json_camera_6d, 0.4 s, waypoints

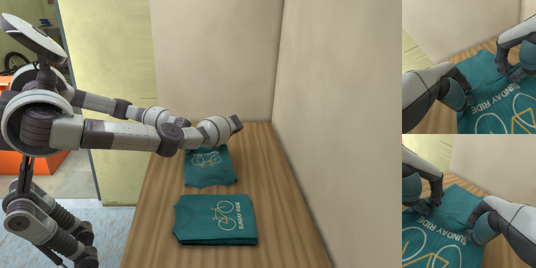R 96 76 1810, -17 85 50, -15 -53 84, 6, tips 22 49 151, 29 74 153, 6 76 153. L -42 83 1802, 19 83 53, 4 53 -85, 3, tips 23 -49 151, 29 -72 154, 6 -72 154. Base. Camera 994, -1 -88 -48
{"right": {"position": [0.096, 0.076, 1.810], "rotation": [-0.975, -0.068, -0.211, -0.145, -0.525, 0.838], "gripper": 0.006, "thumb": [0.022, 0.049, 0.151], "index": [0.029, 0.074, 0.153], "middle": [0.006, 0.076, 0.153]}, "left": {"position": [-0.042, 0.083, 1.802], "rotation": [0.981, -0.181, -0.065, 0.042, 0.530, -0.847], "gripper": 0.003, "thumb": [0.023, -0.049, 0.151], "index": [0.029, -0.072, 0.154], "middle": [0.006, -0.072, 0.154]}, "base": [0.000, 0.000, 0.000]}

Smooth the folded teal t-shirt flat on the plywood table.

{"right": {"position": [0.097, 0.075, 1.810], "rotation": [-0.975, -0.070, -0.213, -0.145, -0.523, 0.840], "gripper": 0.000, "thumb": [0.024, 0.065, 0.144], "index": [0.029, 0.061, 0.149], "middle": [0.006, 0.070, 0.151]}, "left": {"position": [-0.042, 0.082, 1.802], "rotation": [0.982, -0.180, -0.064, 0.042, 0.529, -0.847], "gripper": 0.000, "thumb": [0.025, -0.073, 0.141], "index": [0.029, -0.054, 0.147], "middle": [0.007, -0.063, 0.150]}, "base": [0.000, 0.000, 0.000]}
